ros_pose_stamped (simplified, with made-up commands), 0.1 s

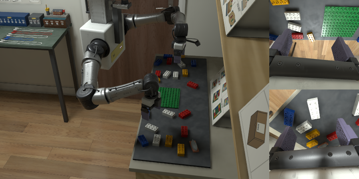R 480 -514 133, 0 1 -100, 28 96 1, 94. L 518 -73 213, 0 0 -100, 0 -100 0, 94. Base. Camera 829 -1657 1119, -29 76 -58, 94 33 -3
right_pose: {position: {x: 0.4799, y: -0.5145, z: 0.1325}, orientation: {x: -0.142, y: -0.990, z: -0.003, w: 0.001}}
right_gripper: {position: 0.0940}
left_pose: {position: {x: 0.5184, y: -0.0726, z: 0.2129}, orientation: {x: -1.000, y: -0.001, z: 0.000, w: 0.000}}
left_gripper: {position: 0.0940}
base: {forward: 0.0000, left: 0.0000, turn_left: 0.000}

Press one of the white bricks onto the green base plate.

right_pose: {position: {x: 0.4797, y: -0.5144, z: 0.1325}, orientation: {x: -0.141, y: -0.990, z: -0.003, w: 0.000}}
left_pose: {position: {x: 0.5183, y: -0.0726, z: 0.2129}, orientation: {x: -1.000, y: -0.001, z: 0.000, w: 0.000}}
base: {forward: -0.0002, left: 0.0000, turn_left: 0.000}
